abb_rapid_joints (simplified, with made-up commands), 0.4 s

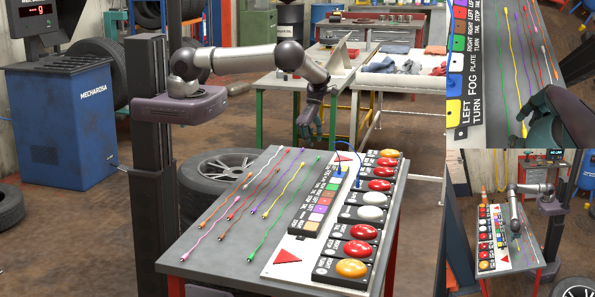R joints -3 83 67 85 104 -90 33, 444 276 117, 27 14 -95, -55 -79 -27, 12, tips 15 28 125, 16 66 126, 7 44 75, -10 40 66, -22 39 59. Torso joints 878. Base. Camera 877 -1640 764, -37 87 -33, 92 38 -2
MoveAbsJ [-3.4,83.4,67.3,84.7,103.6,-90.3,32.7], v10, fine, tool0;
g_MoveTo 12.1;
Set_thumb [15.0,28.0,124.6];
Set_index [15.6,66.3,125.6];
Set_middle [6.5,43.9,74.6];
Set_ring [-10.0,40.2,66.1];
Set_little [-21.6,39.3,59.3];
Set_torso [878.2];
Set_base [0.0,0.0,0.0];

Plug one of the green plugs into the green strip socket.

MoveAbsJ [-3.5,90.9,73.0,74.3,111.4,-86.0,33.0], v150, fine, tool0;
g_MoveTo 12.3;
Set_thumb [14.3,27.8,124.2];
Set_index [15.5,66.1,125.6];
Set_middle [6.5,43.9,74.8];
Set_ring [-10.3,40.1,65.7];
Set_little [-21.4,39.4,59.3];
Set_base [-0.2,0.1,0.0];
